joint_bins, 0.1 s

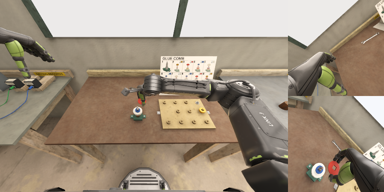R joints 84 22 -87 109 50 -80 73, 478 15 140, 1 1 -100, 96 27 1, 45, tips 15 16 125, 24 75 125, 6 76 125, -10 41 61, -21 40 55. L joints 106 75 -63 103 86 -97 27, 434 393 380, 0 0 -100, -100 0 0, 96, tips 15 12 123, 21 -106 124, 4 -106 125, -13 -107 122, -28 -104 102. Torso joints 454. Base. Head 0 46. Camera 104 3 562, 69 0 -72, 0 -100 0

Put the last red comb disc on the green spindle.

127 126 127 127 126 129 129 81 128 128 128 128 128 128 128 128 128 128 128 128 128 128 128 128 128 128 128 128 128 128 255 128 128 128 128 128 128 128 128 128 128 128 128 128 128 128 128 128 128 128 128 128
